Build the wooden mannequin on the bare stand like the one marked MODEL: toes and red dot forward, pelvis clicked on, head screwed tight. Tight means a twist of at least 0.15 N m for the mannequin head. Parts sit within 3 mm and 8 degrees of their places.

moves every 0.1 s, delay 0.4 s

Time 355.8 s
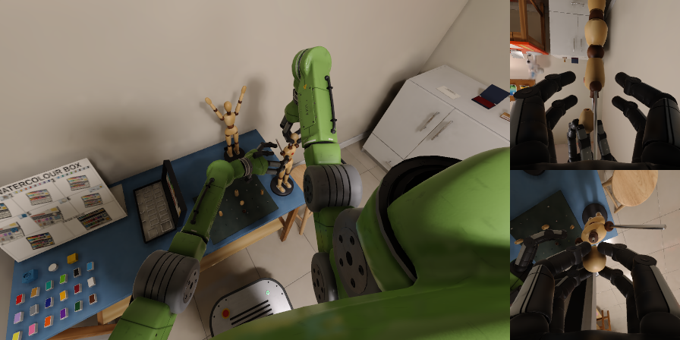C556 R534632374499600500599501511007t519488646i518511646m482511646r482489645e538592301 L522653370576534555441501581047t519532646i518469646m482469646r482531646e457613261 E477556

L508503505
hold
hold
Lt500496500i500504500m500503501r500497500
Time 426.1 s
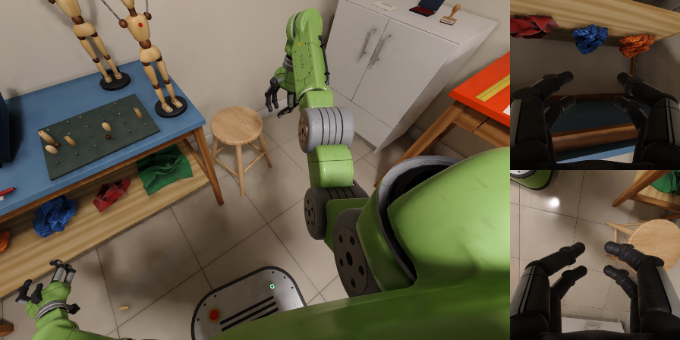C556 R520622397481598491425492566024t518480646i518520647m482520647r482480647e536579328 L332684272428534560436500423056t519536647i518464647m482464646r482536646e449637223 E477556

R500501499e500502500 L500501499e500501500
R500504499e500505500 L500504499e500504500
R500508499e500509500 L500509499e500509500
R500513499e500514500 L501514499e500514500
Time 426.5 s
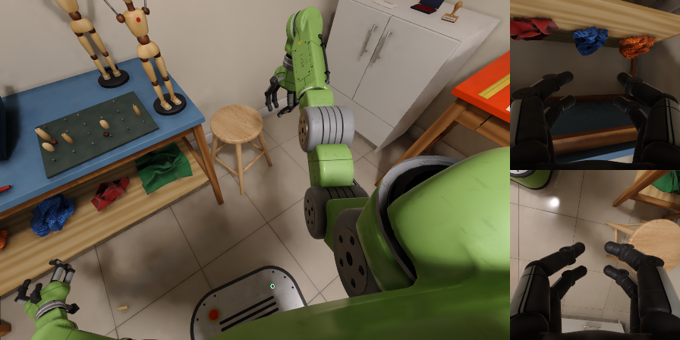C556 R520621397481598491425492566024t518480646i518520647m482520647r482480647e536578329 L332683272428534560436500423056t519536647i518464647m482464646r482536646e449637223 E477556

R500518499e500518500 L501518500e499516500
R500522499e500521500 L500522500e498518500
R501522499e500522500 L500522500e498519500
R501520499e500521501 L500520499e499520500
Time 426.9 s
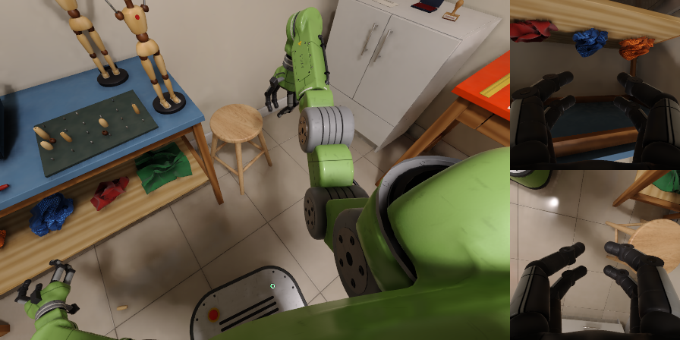C556 R520621397481598491425492566024t518480646i518520647m482520647r482480647e536578329 L332683272428534560436500423056t519536647i518464647m482464646r482536646e449636223 E477556

R501518499e500520501 L500518499e500519500
R500517499e500519501 L500518499e500519500
R500519499e500519501 L500519499e500519500
R500518499e500519501 L500519500e500519500
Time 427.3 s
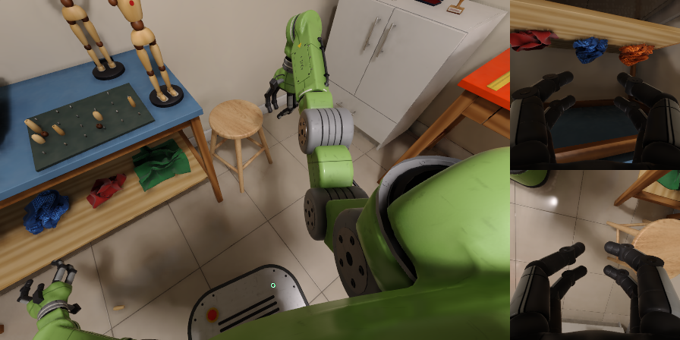C556 R520623397481598490425492566024t518480646i518520647m482520647r482480647e536578328 L332685272428534560436501423056t519536647i518464647m482464646r482536646e449636223 E477556

R500518499e500519501 L500519500e500519500
R500518499e500519501 L500518500e500519500
R500519499e500519501 L500518499e500519500
R500518499e500518501 L500517499e500519500
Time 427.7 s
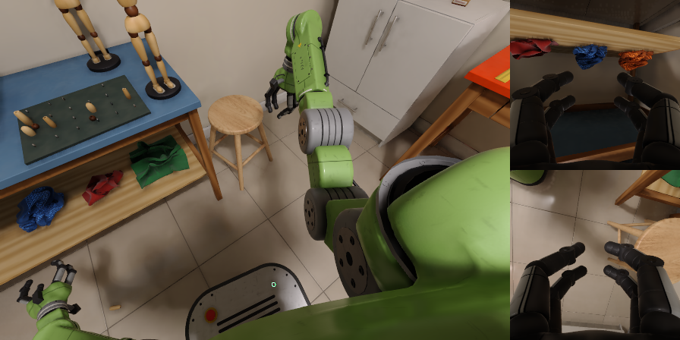C556 R520623397481598490425492566024t518480646i518520647m482520647r482480647e536578328 L332685272428534560436500423056t519536647i518464647m482464646r482536646e449636223 E477556

R500517500e500518501 L500518499e500519500
R500518500e500519501 L500519500e500519500
R500519499e500521501 L500520500e499519500
R501518499e500519500 L500518500e500518500
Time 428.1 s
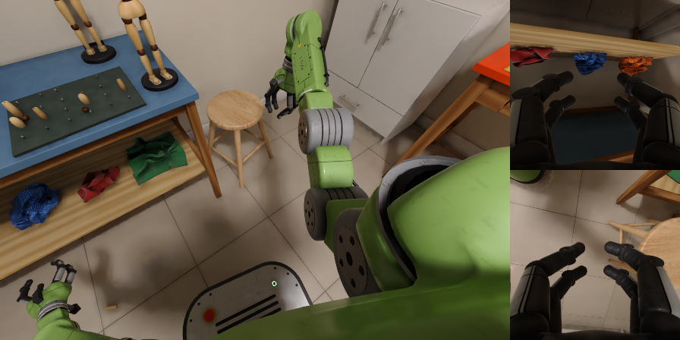C556 R520623397481598490425492566024t518480646i518520647m482520647r482480647e536579328 L332685272428534560436500423056t519536647i518464647m482464646r482536646e449636223 E477556

R501518499e500519500 L500518499e500518500
R500516499e500517501 L500516499e500518500
R500517499e500518501 L500517500e500518500
R500517499e500518501 L500518500e500518500
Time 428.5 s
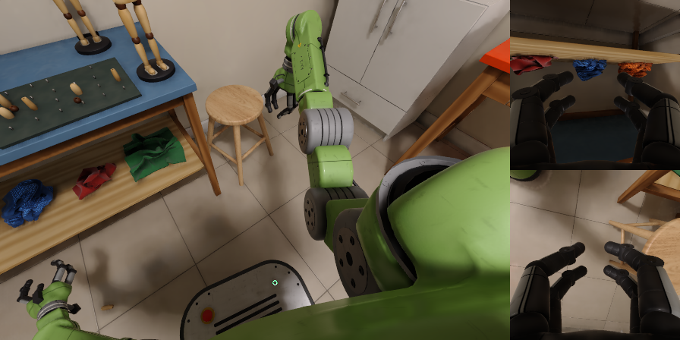C556 R520623397481598490425492566024t518480646i518520647m482520647r482480647e536579329 L332685272428534560436500423056t519536647i518464647m482464646r482536646e449636223 E477556

R500518499e500519501 L501519500e500519500
R500517500e500518501 L500518499e500519500
R500518500e500519501 L500519500e500519500
R500519499e500520500 L500519500e499519500
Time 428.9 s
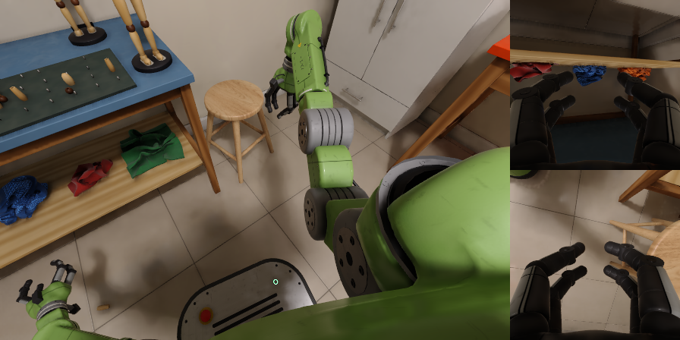C556 R520623397481598490425492566024t518480646i518520647m482520647r482480647e536578329 L332685272428534560436500423056t519536647i518464647m482464646r482536646e449636224 E477556

R500519499e500520500 L500519500e500519500
R500517499e500518500 L500517499e500519500
R501517499e500518501 L500517499e500518500
R501517499e500518501 L500517500e500517500
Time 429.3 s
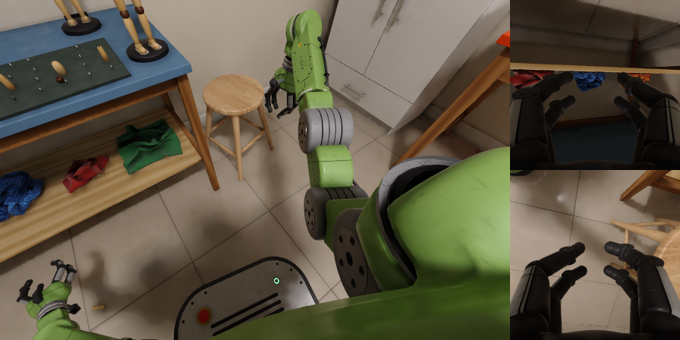C556 R520623397481598490425492566024t518480646i518520647m482520647r482480647e536578329 L332685272428534560436500423056t519536647i518464647m482464646r482536646e449636224 E477556

R500517500e500518501 L500517500e500517500
R500515500e500516501 L500516500e500517500
R500512499e500514501 L500513499e501516500
R500508499e499510501 L500508500e502513499
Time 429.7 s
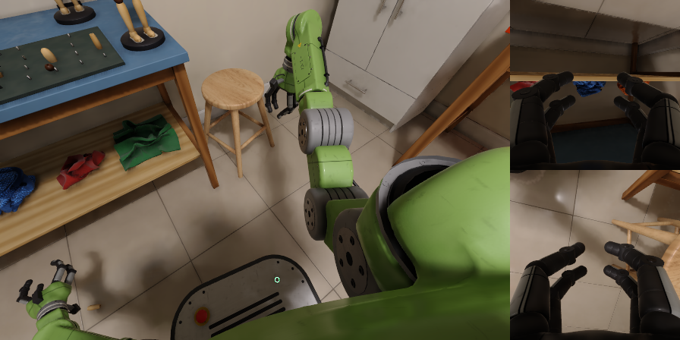C556 R520623397481598490425492566024t518480646i518520647m482520647r482480647e536579329 L332685272428534560436500423056t519536647i518464647m482464646r482536646e449636224 E477556

Re499505501 Le501507499
hold
hold
hold
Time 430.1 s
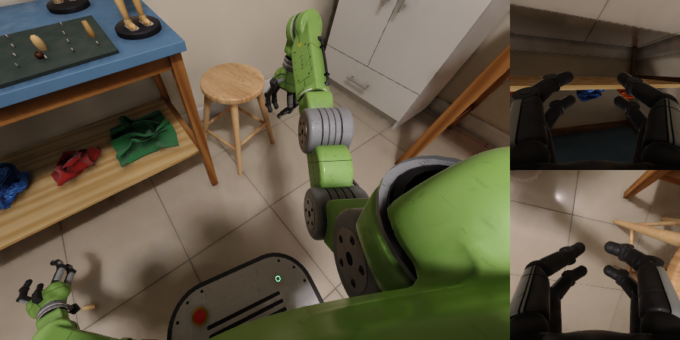C556 R520622397481598490425492566024t518480646i518520647m482520647r482480647e536578329 L332684272428534560436500423056t519536647i518464647m482464646r482536646e449636223 E477556

hold
E502500
E516502
E542504
E575508
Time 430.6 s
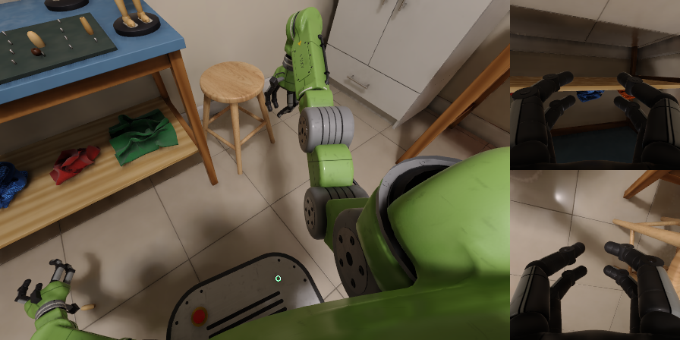C556 R520621397481598490425492566024t518480646i518520647m482520647r482480647e536579329 L332683272428534560436500423056t519536647i518464647m482464646r482536646e449637223 E477556

E607511
E633514
L500500499 E652516
E662517
E661517
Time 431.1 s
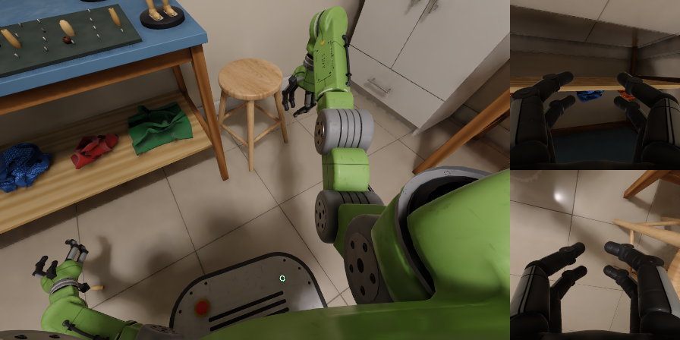C557 R541621393480598493435492575024t518480646i518520647m482520647r482480647e549578323 L339683294437534569426500432056t519536647i518464647m482464646r482536646e449637230 E485557

E649516
E628514
E599511
E564507
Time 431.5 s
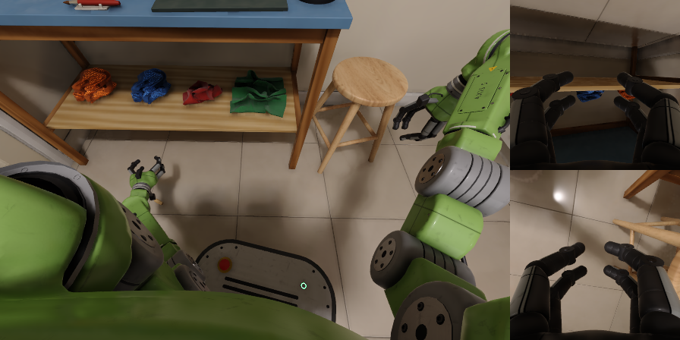C560 R624620344480598505487492599024t518480646i518520647m482520647r482480647e591577282 L400682373485534593401500484056t519536647i518464647m482464646r482536646e456636259 E518560

hold
hold
hold
hold
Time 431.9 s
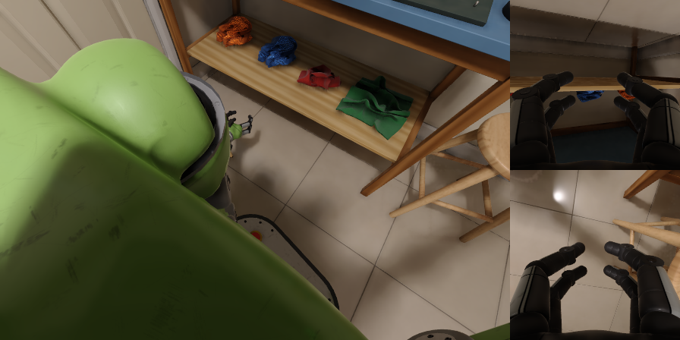C564 R664619260486598515543492590024t518480646i518520647m482520647r482480647e603576225 L492681406538534586409500540056t519536647i518464647m482464646r482536646e478635280 E551564

hold
hold
hold
hold
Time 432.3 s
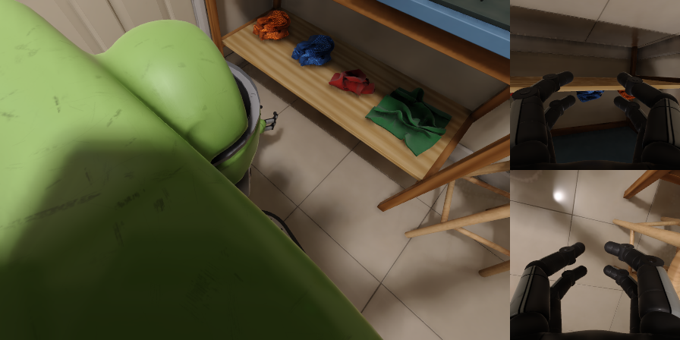C565 R666619241488598517553492584024t518480646i518520647m482520647r482480647e601576214 L512681406548534581414500551056t519536647i518464647m482464646r482536646e483635282 E558564

Le500507498
hold
hold
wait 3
L495511498496494502500t500495500i500505500m500505501r500495501
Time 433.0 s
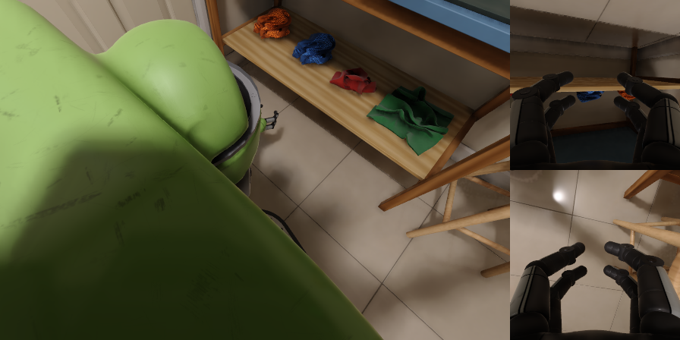C565 R666617241487598517553492584024t518480646i518520647m482520647r482480647e601575213 L512679406548534581414501551056t519536647i518464647m482464646r482536646e483635281 E558564

L490522497492487504500
L486529495489482505500t500495500i500505500m500505500r500495500
L484529496488481504500t500495500i500505500m500505500r500494500
L484530496487480504500t500496499i500505499m500506499r500494499
L484532496486480504500t500485496i500521494m500521494r500479494
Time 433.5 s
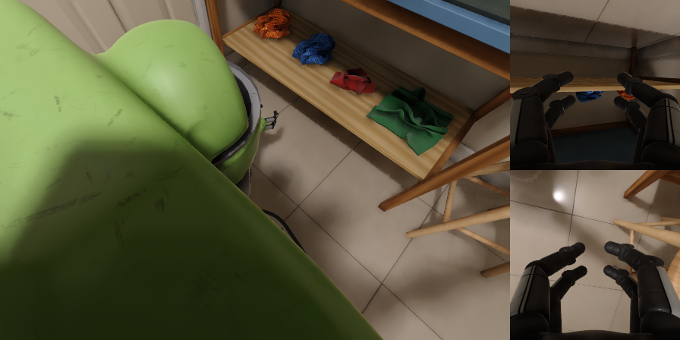C565 R666617241488598517553492584024t518480646i518520647m482520647r482480647e601575214 L511681405545536581413501548054t519535647i518465647m482465646r482535646e483634281 E558564

L485532496486479502500t500496499i500505499m500505499r500495499
L482536496484477501500t500502501i500498501m500497501r500503501
L477541497482472501500
L478544498481470500500
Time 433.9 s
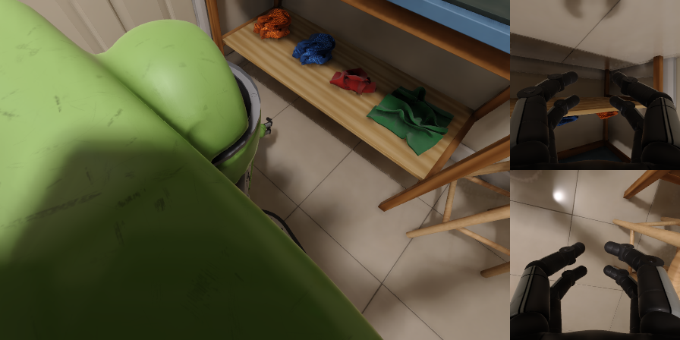C565 R666617241488598517553492584024t518480646i518520647m482520647r482480647e601575214 L504694404521553582403501524041t519528647i518471647m482471647r482529647e483626284 E558564

L484542497483474499500
L491533497489483498500
L496521498494491499500
L499509499
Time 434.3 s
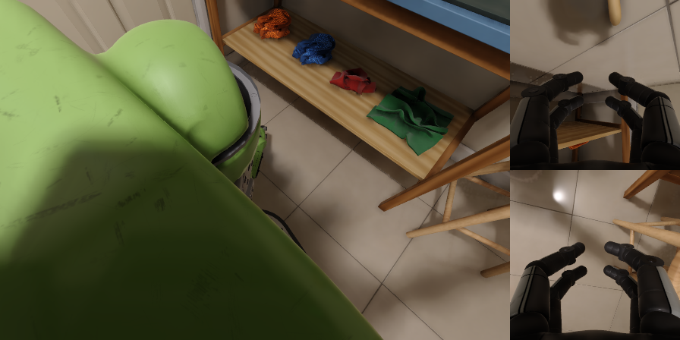C565 R666617241488598517553492584024t518480646i518520647m482520647r482480647e601575214 L497709402497569572400501494035t519526646i518475646m482475646r482525646e486624293 E558564

hold
hold
hold
hold
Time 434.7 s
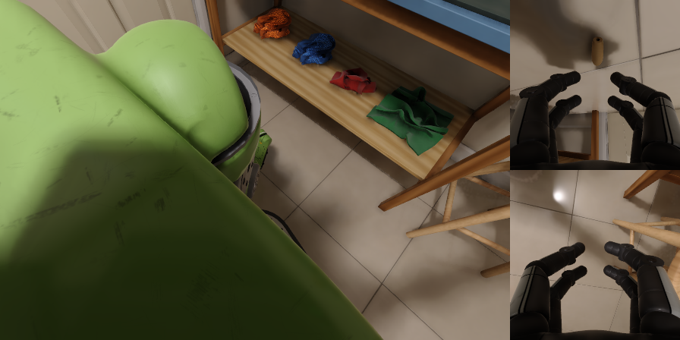C565 R666617241488598517553492584024t518480646i518520647m482520647r482480647e601575213 L492724400481580557405500468038t519527647i518473647m482473647r482527647e489627305 E558564

hold
L501500500
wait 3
L499507500t500499500i500501500m500501500r500499500
L498516499t500491498i500512497m500512497r500488497
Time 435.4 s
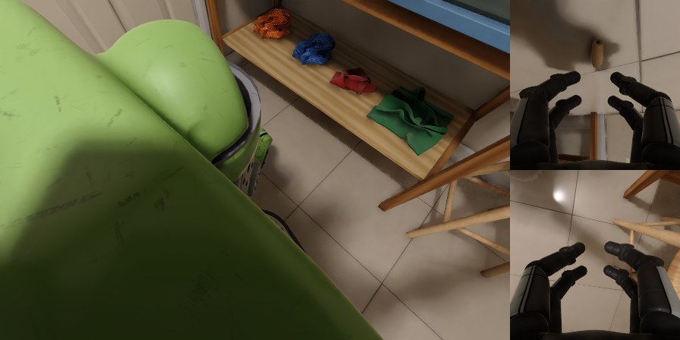C565 R666617241488598517553492584024t518480646i518520647m482520647r482480647e601575213 L492724400481581556405500468038t519527647i518473647m482473647r482527647e489627306 E558564

L498519499t500498500i500502500m500502500r500498500
L499515499500499499500t500493498i500510497m500510497r500490497
L499509499t500501501i500497501m500497501r500502501
Li500498501m500498501r500502501
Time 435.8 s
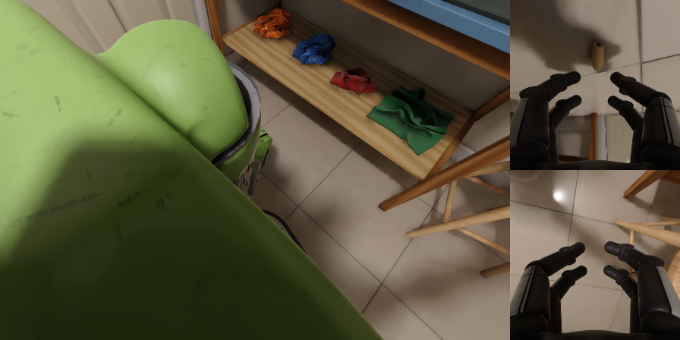C565 R666617241488598517553492584024t518480646i518520647m482520647r482480647e601575214 L492726400480581556405499468037t519527647i518474647m482474647r482527647e489627307 E558564

hold
hold
L500504500500501500500t500499500i500500501m500500501r500500501
L500508499m500501500r500499500
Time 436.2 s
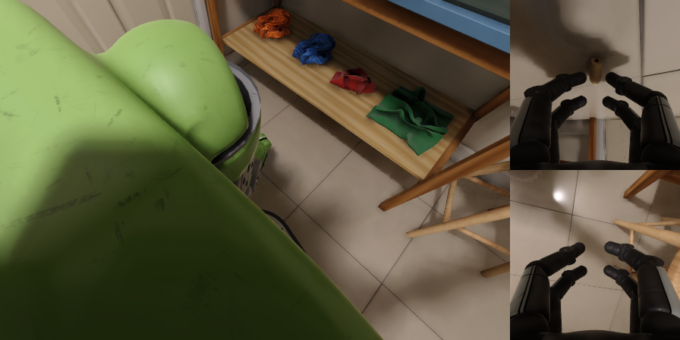C565 R666617241488598517553492584024t518480646i518520647m482520647r482480647e601575213 L492732400481581555406500467025t519521646i518480645m482480645r482520645e490630309 E558564

L500508500i500501500m500501500r500499500
L500505500t500497500i500503500m500503500r500497500
Lt500492500i500509500m500508500r500491500
Lt500498499i500503499m500503499r500497499
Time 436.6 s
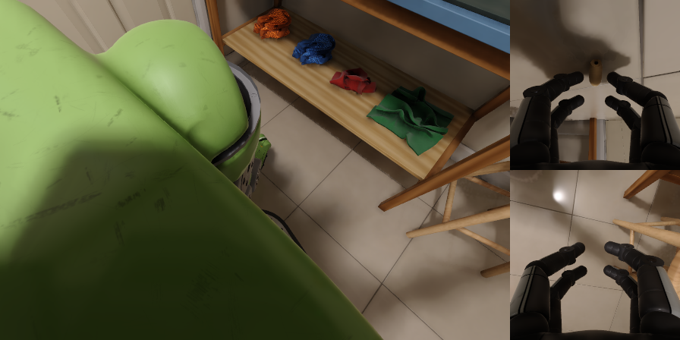C565 R666617241488598517553492584024t518480646i518520647m482520647r482480647e601575213 L492733400481581556405500468029t519522647i518477647m482477647r482523647e490630310 E558564

Lt500493498i500511497m500509497r500490497
Lt500490496i500518493m500515494r500485494
Lt500488496i500519493m500517494r500484494
Li500514495m500512496
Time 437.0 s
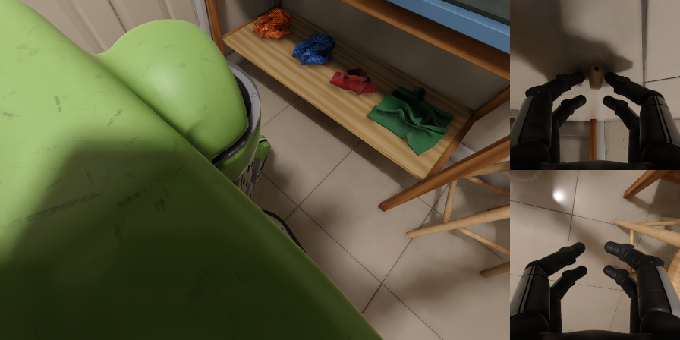C565 R666617241488598517553492584024t518480646i518520647m482520647r482480647e601575214 L492735400481581556405500468021t519517647i518480647m482482647r482518647e490631311 E558564

L500496500t500489496r500494498
L500491500
L500483501t500492497i500512496m500503499r500496499
L500477500t500496499i500507498m500498501r500501501
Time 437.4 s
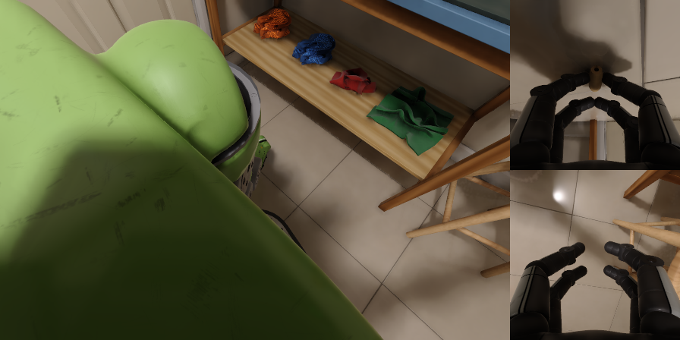C565 R666617241488598517553492584024t518480646i518520647m482520647r482480647e601575213 L492735400481581556405500468012t518515645i518487645m482494642r482506642e490631311 E558564

L500467500t500497499i500505498m500497501r500503501
L500460500t500495498i500507497m500499500r500501500
L500457501t500494498i500509497m500502499r500498499
L500461501t500492497i500511496m500504498r500496498
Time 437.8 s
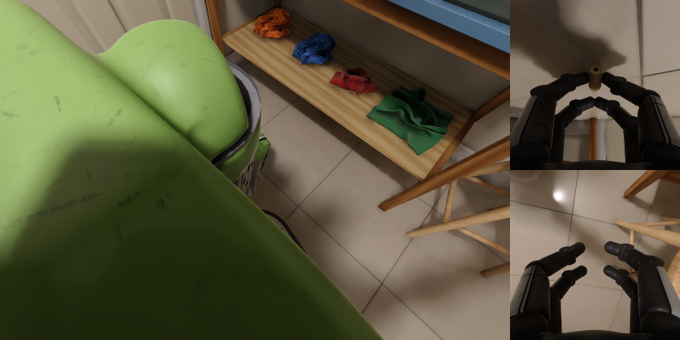C565 R666617241488598517553492584024t518480646i518520647m482520647r482480647e601575213 L492730400481581556405500468012t519514645i518486646m482494643r482506643e490630309 E558564

L499470501t500491497i500512495m500505498r500495498
L499480500t500490496i500514494m500506497r500494497
L499490500i500515494m500507497r500494497
Lt500494498i500510497m500501500r500499500
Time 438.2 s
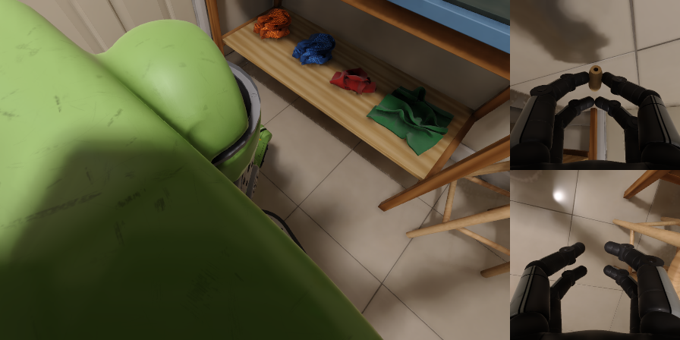C565 R666617241488598517553492584024t518480646i518520647m482520647r482480647e601575213 L492715400481581556405500468012t519515646i518486646m482492643r482507643e488624302 E558564

Lt500497499i500505499m500497502r500503502
hold
Li500506498
R499497499 L500498500m500499500r500501500
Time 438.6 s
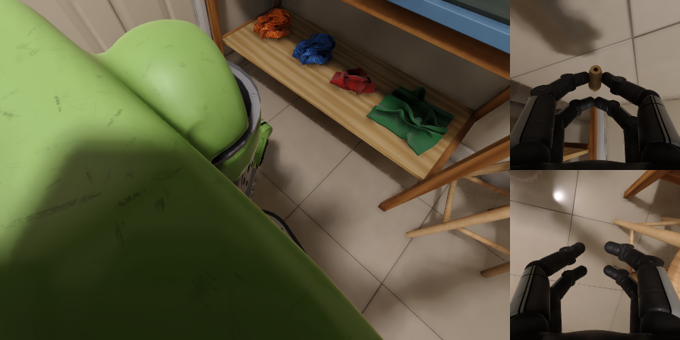C565 R666617241488598517553492584024t518480646i518520647m482520647r482480647e601575214 L492708400481581556405500468012t519514646i518486646m482494642r482506643e487621299 E558564

R499494499e501495500 L500495500t500495498i500508497m500501499r500499499e500494501
R500491499e501492500 L500491500e500490501
R500488500e501488500 L500488500e500487501
R499485500e501486500 L500485499e500486500
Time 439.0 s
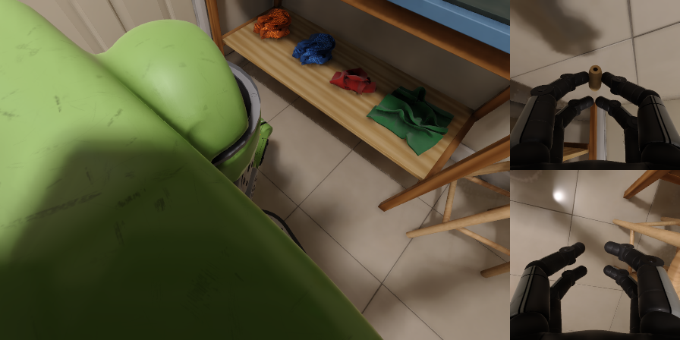C565 R666617241488598517553492584024t518480646i518520647m482520647r482480647e601575213 L492708400481581556405500468013t519515646i518485646m482491644r482509644e487621299 E558564

R499481500e500482500 L500481500e500482500
R499478500e501479500 L500478500e500479500
R500475500e501476500 L500476500e500477500
R500472500e501474500 L500473500e500475499
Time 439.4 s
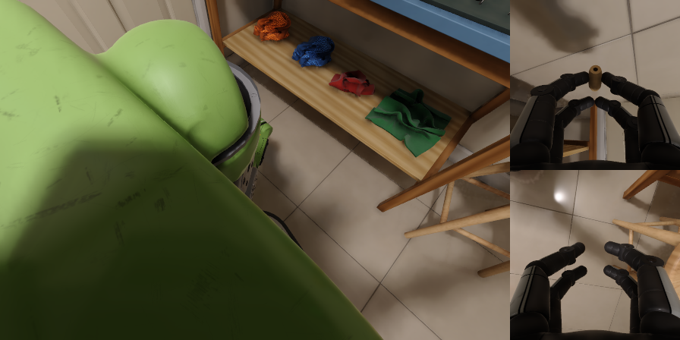C565 R666617241487598517553492584024t518480646i518520647m482520647r482480647e601575213 L492708400481581556405500468013t519514646i518485646m482492643r482508644e487622299 E558564

R499471499e501473500 L500471500e500474499
R499473499e500475500 L500473500e500475499
R499475499e501476500 L500475500e500476500
R499477500e501477500 L499477500e500477500
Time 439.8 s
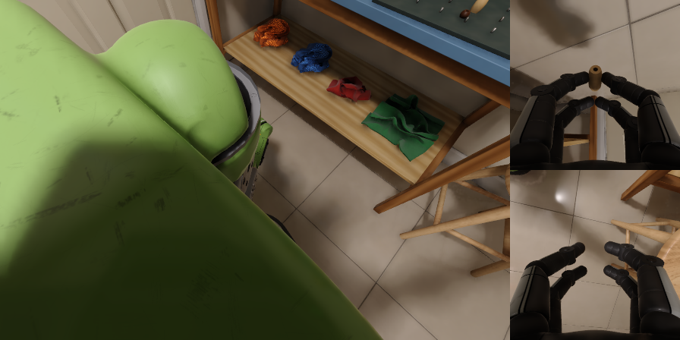C565 R666616241488598517553492584024t518480646i518520647m482520647r482480647e601575213 L492707400481581556405500468013t519514646i518485646m482492643r482508644e487622299 E558564

R499477500e501478500 L499477500e500477500
R499477500e501478500 L500477500e500477500
R499477500e501478500 L500477500e500477500
R500476499e501477500 L500476500e500477500
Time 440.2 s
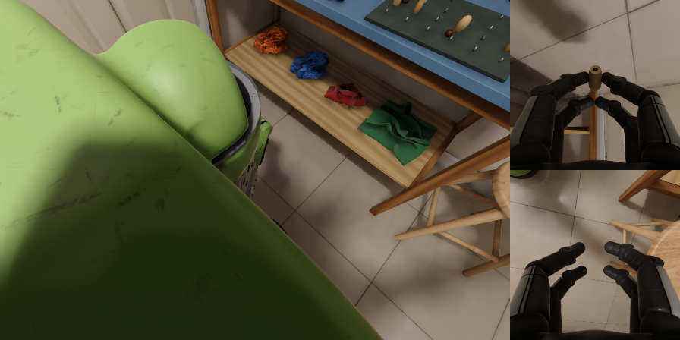C565 R666615241488598517553492584024t518480646i518520647m482520647r482480647e601575213 L492706400481581556405500468013t519514646i518485646m482492643r482508644e487622298 E558564

R500477499e501478500 L499477500e500478500
R499478499e501479500 L500479500e500479500
R499479500e500480500 L500480499e500479501
R499477500e501478501 L500477500e500478500
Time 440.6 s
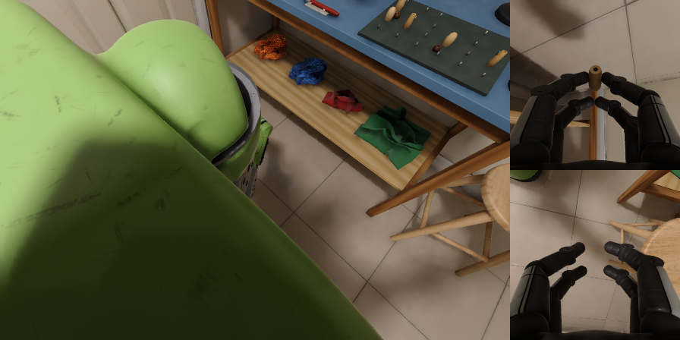C565 R666616241488598517553492584024t518480646i518520647m482520647r482480647e601575213 L492706400481581556405500468013t519514646i518485646m482492643r482508644e487622298 E558564

R499477500e501478500 L499477500e500478500
R499478500e501479500 L499478500e500479500
R499479500e501479500 L500479499e500479500
R499479499e501479500 L500478500e500479501
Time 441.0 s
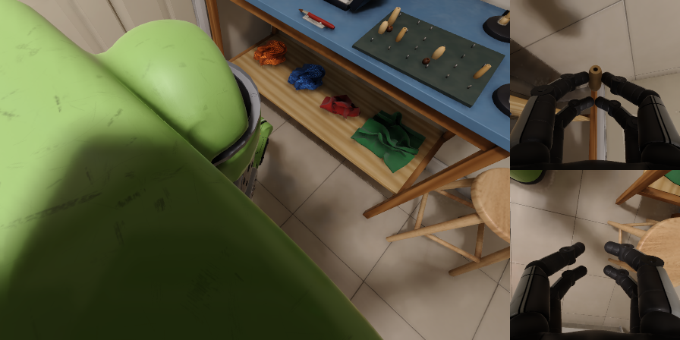C565 R666615241488598517553492584024t518480646i518520647m482520647r482480647e601574213 L492706400481581556405500468013t519514646i518485646m482492643r482508644e487622298 E558564

R499478499e501479500 L500479500e500479501
R500479499e501480500 L499479500e500479501
R500478500e501479500 L500479500e500479500
R499479500e501479500 L500479500e500479500
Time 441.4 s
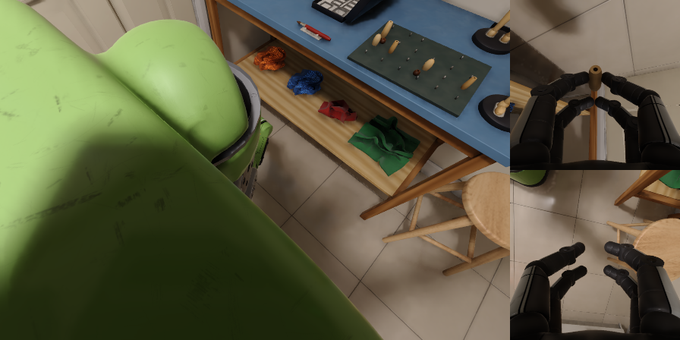C565 R666615241488598517553492584024t518480646i518520647m482520647r482480647e601574213 L492706400481581556405500468013t519514646i518485646m482492643r482508644e487621298 E558564

R499479500e500480500 L500479500e500480500
R499479499e501480500 L499479500e500480500
R499479499e501481500 L499480500e500480500
R499479499e501481500 L500480499e500480500
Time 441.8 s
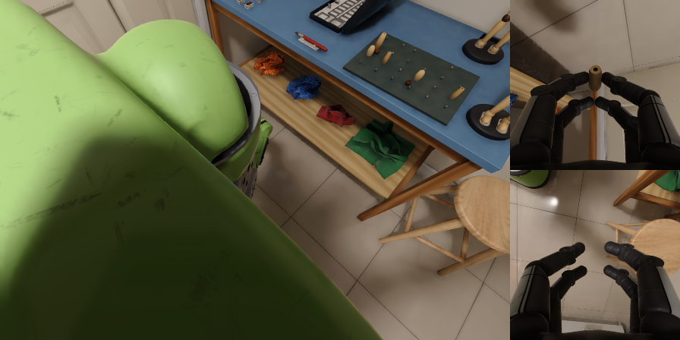C565 R666615241488598517553492584024t518480646i518520647m482520647r482480647e601574213 L492706400481581556405500468013t519514646i518485646m482492643r482508644e487621298 E558564

R499480500e501481501 L500480500e500480500
R499481500e501481501 L500481500e500481501
R499481500e501481500 L499481500e500481501
R499479499e501480500 L499480499e500481500
